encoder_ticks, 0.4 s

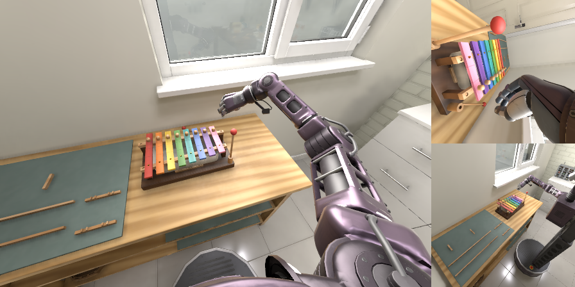R joints 70 43 -54 69 111 -69 -101, 617 -171 195, 56 25 -79, -26 96 11, 3, tips 13 32 104, 20 47 105, 5 48 105, -9 34 55, -18 33 50. Torso joints 614. Base. Head -13 47. Camera 129 -20 554, 66 -15 -73, -22 -97 0
2843,2543,1438,2836,3316,1264,902,3,13,32,104,20,47,105,5,48,105,-9,34,55,-18,33,50,614,0,0,2048,1901,2585

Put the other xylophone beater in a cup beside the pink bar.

2994,2614,1248,2915,3207,1270,1380,3,12,31,104,20,47,105,5,48,105,-9,34,55,-18,33,50,613,0,0,2048,1902,2585
